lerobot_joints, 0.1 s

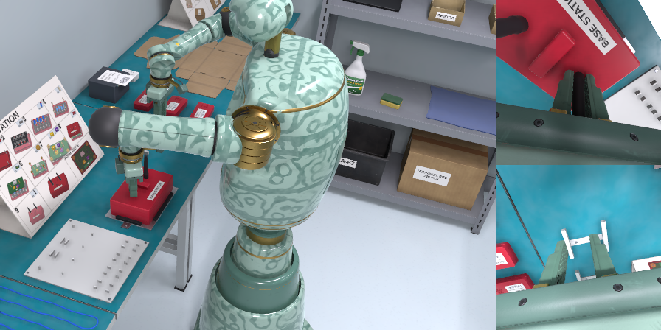R joints 80 56 -91 115 -134 98 38, 413 -251 130, 0 -1 -100, 12 99 0, 30. L joints 102 15 -128 105 104 -63 131, 396 73 76, -1 0 -100, -44 90 0, 14. Torso joints 368. Base. Camera -62 1337 1226, 8 -79 -61, -98 -18 10
{"right_j1.pos": 80.2, "right_j2.pos": 55.7, "right_j3.pos": -91.1, "right_j4.pos": 115.1, "right_j5.pos": -134.0, "right_j6.pos": 97.8, "right_j7.pos": 37.8, "right_grip.pos": 28, "left_j1.pos": 101.6, "left_j2.pos": 15.5, "left_j3.pos": -127.9, "left_j4.pos": 104.7, "left_j5.pos": 103.9, "left_j6.pos": -62.6, "left_j7.pos": 131.2, "left_grip.pos": 13, "t1.pos": 367.6, "forward.pos": 0.0, "left.pos": 0.0, "turn_left.pos": 0.0}

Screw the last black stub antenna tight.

{"right_j1.pos": 80.2, "right_j2.pos": 55.6, "right_j3.pos": -91.1, "right_j4.pos": 115.1, "right_j5.pos": -134.0, "right_j6.pos": 97.8, "right_j7.pos": 37.8, "right_grip.pos": 28, "left_j1.pos": 99.6, "left_j2.pos": 17.0, "left_j3.pos": -125.4, "left_j4.pos": 104.9, "left_j5.pos": 102.6, "left_j6.pos": -65.4, "left_j7.pos": 105.7, "left_grip.pos": 7, "t1.pos": 367.7, "forward.pos": 0.1, "left.pos": -0.2, "turn_left.pos": 0.0}
